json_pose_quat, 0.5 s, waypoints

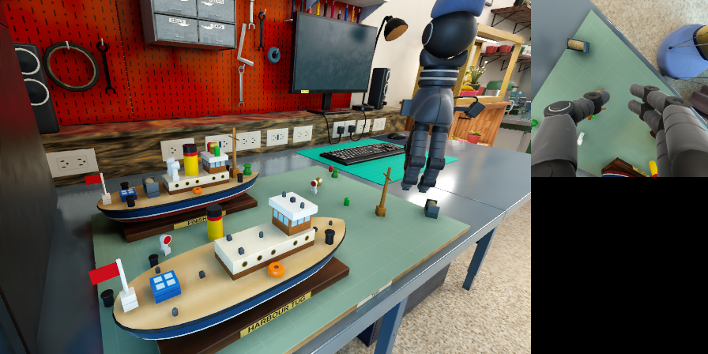R 599 -435 987, -2 2 -100, -70 71 3, 31, tips 0 -28 176, 15 26 178, -15 26 179. Camera 300 76 1174, 82 -44 -36, -47 -88 3
{"arm": {"position": [0.599, -0.435, 0.987], "rotation": [0.004, 0.378, -0.926, -0.014], "gripper": 0.031, "thumb": [0.000, -0.028, 0.176], "index": [0.015, 0.026, 0.178], "middle": [-0.015, 0.026, 0.179]}}

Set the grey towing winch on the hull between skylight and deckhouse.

{"arm": {"position": [0.609, -0.561, 0.943], "rotation": [0.006, 0.328, -0.945, -0.009], "gripper": 0.032}}
